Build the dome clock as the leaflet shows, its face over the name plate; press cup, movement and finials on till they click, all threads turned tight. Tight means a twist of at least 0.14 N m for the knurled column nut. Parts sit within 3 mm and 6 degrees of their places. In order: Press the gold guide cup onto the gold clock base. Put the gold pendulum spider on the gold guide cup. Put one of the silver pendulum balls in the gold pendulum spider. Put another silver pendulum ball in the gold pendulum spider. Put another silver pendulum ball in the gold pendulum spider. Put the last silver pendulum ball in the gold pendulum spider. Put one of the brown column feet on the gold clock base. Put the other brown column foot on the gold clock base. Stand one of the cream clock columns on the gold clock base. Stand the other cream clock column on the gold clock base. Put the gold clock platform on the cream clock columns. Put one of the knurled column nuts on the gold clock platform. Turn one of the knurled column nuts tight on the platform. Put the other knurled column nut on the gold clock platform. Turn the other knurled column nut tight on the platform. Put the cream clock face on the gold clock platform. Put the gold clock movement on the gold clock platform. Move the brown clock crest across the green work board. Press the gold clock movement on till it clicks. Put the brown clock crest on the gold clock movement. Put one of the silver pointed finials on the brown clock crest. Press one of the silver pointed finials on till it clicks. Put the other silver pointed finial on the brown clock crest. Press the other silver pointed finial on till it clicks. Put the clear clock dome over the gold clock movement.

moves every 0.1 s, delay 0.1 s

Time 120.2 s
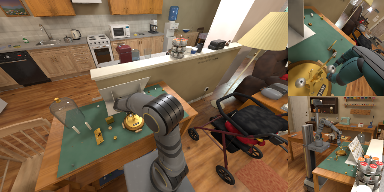C543 R488645357493599516590500543009t513524604i513554605m506537553e512553290

hold
hold
Rt500509498m500501499
R501500501
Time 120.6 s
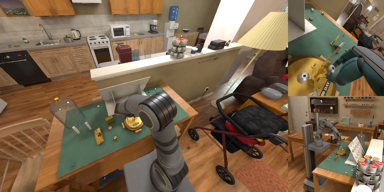C543 R488651357493599515590500543009t513524604i513554605m506537553e510555293

hold
hold
hold
R500501500
R500502500500500502500
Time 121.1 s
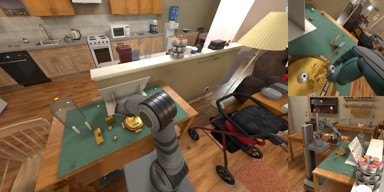C543 R488652357493599515590500543010t512524604i513554605m506538552e510555293

R500504499
R500504500
R501504500
hold
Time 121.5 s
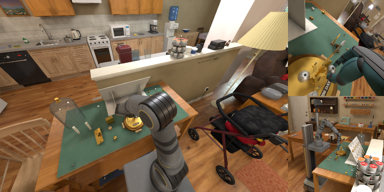C543 R488653356491598515590501543010t512524604i513554605m506538552e510555293

R501503500
hold
R500503500
hold
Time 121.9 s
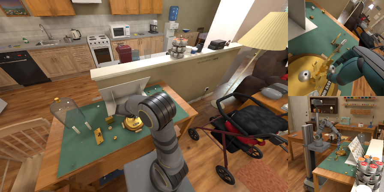C543 R488654356491598515590501543010t512524604i513554605m506538552e510555293

R500503501
R501503501
R501504501
R501505501
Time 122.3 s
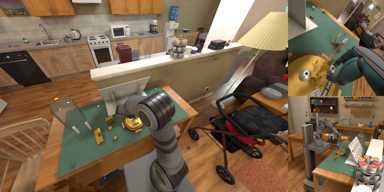C543 R488655356491598515590501543010t512524604i513554605m506538552e509556294

R501506501
R501506501
R501506501
hold
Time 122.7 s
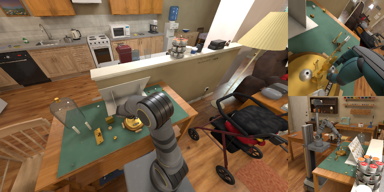C543 R488656357491598515590501543010t512524604i513554605m506538552e509556295

hold
hold
R500500501500501500500t501508498i501492498
Rt501504499i501497499
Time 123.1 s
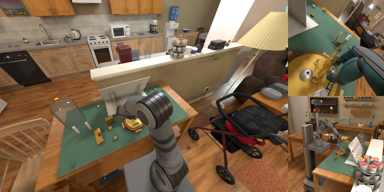C543 R488657357491598515590501543010t512524604i513554605m506538552e508556295

Rt500499500i500501500
R501499500i500501500
R501491500t500498500i500501500
R501481500t500498500i500502500
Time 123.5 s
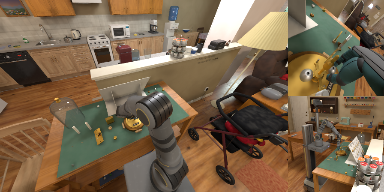C543 R488657357491598516591501542012t512522604i513556605m506538552e508557295

R500467500t500497500i500502500
R500456501i500503500m500499504
R500448501t501498500m500499505
R501445501m500500505
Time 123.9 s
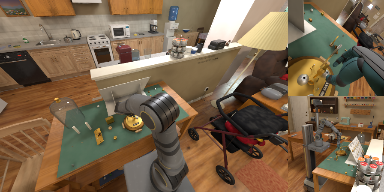C543 R488647357491598516591501542016t512520604i513558605m506537554e511554291

R501452500i500501500m500500505
R501462500m500500505
R500476500m500500502
Rm500500502
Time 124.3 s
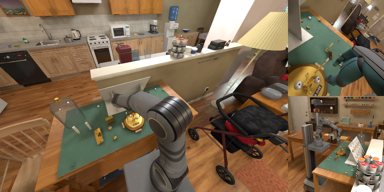C543 R488633357491598516591502542017t513519604i513559605m506537561e516551285

R500495501
hold
hold
hold
B500496500
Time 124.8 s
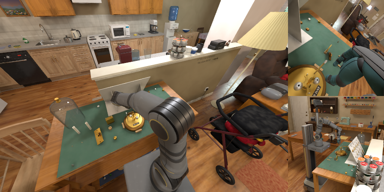C543 R488631357491598516591501542017t513519604i513559605m506537562e517551284

B500483500
B501467499
B501453499
B501447499
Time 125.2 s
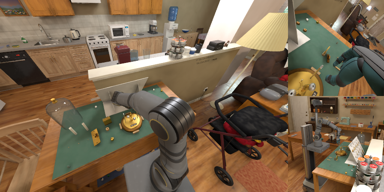C543 R488630357492598516591501542017t513519604i513559605m506537562e516551283

B500450499
B500461499
B500478500
hold
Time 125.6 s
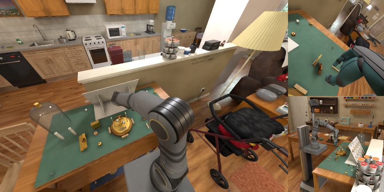C543 R487631356491598515591502542017t513519604i513559605m506537562e515551283

hold
hold
hold
hold
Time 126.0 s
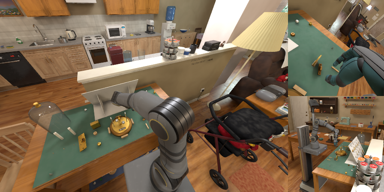C543 R488631357491598516591501542017t513519604i513559605m506537562e517551284

hold
R502493507t500498500i500502500
R504487515501499501500t500497500i500503500
R508484534503498502500
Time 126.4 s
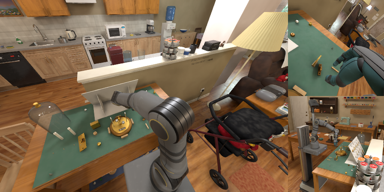C543 R488630357491598516591501542018t513518604i513560605m506537562e517551284

R511486550506496503500i500501500
R515490565508495503500
R516494572510494504500
R517497575511493505500
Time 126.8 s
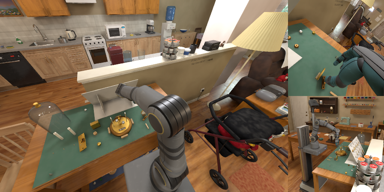C543 R491626372488597520589502545021t513516604i513562605m506537562e516552287

R518499576513493506500
R519499576513492507500
R519499575514492508500
R519499575514491508500
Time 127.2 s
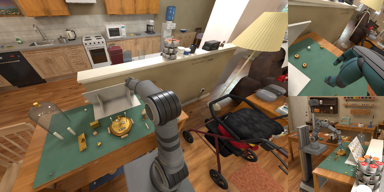C543 R496625396480593531585501552021t513516604i513562605m506537562e514555297

R518499576514491509500
R518499576513492508500
R518500576513492508500
R518502576512493508500
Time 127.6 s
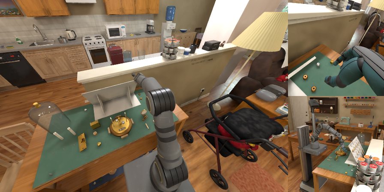C543 R501625419469586540580501560021t513516604i513562605m506537562e515562308

R517507574511493508500
R516518565509495507500
R513531553507496505500
R509547535505497504500
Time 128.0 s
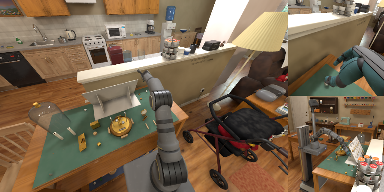C543 R505628441460579546576501565021t513516604i513562605m506537562e519575323

R504559519
R502562508
R500559502
R500554500
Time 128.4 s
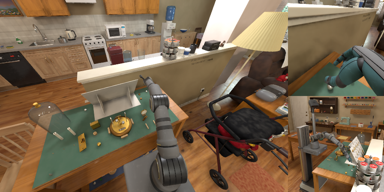C543 R507645448457577547575501567021t513516604i513562605m506537562e519589331

R500549500
R500543500
R500536500
R500524500
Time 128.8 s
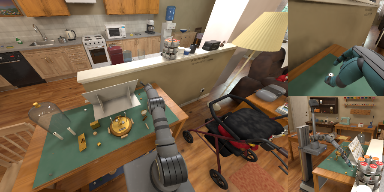C543 R507660448457577548575500567021t513516604i513562605m506537562e517596334

hold
hold
hold
hold
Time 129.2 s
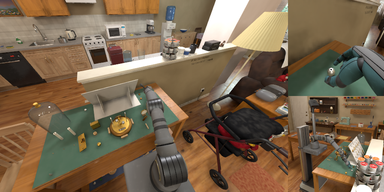C543 R507664448457577548575500567021t513516604i513562605m506537562e516600334

R502505503
R504510507
R505516510
R504518510t500502500i500498500
R503517507
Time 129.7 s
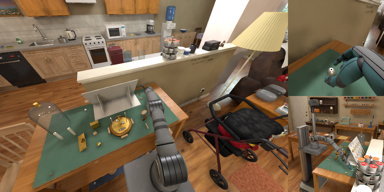C543 R507667450457577548575500567021t513516604i513562605m506537562e517604335

R502514504t501507499i501494499m500499498
Rt500504500i500496500m500499501
R501504500i500497500
Rt499502501i499498501
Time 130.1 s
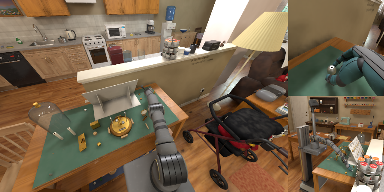C543 R508672451457577548575500567013t513521604i513558605m506536561e518611336

Rt500503500i500497500
Rt500503500i500496500
Rt500504500i500495500
Rt500502499i500497499m500501499
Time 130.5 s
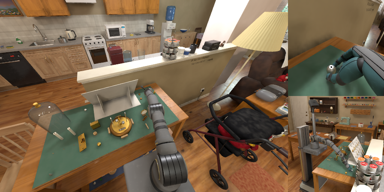C543 R508672451457577548575500567011t513523604i513556605m506536563e518611336

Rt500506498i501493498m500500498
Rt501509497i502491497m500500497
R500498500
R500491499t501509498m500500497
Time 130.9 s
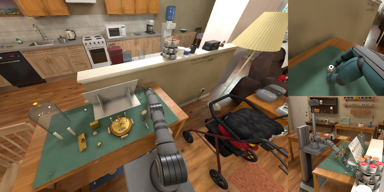C543 R508672451457577548575500567009t513524604i513554605m506536561e518611336

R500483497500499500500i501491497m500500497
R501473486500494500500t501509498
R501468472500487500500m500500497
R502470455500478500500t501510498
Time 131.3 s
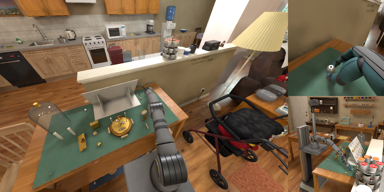C543 R508668450456577547574500568009t513524604i513554605m506536557e518606336

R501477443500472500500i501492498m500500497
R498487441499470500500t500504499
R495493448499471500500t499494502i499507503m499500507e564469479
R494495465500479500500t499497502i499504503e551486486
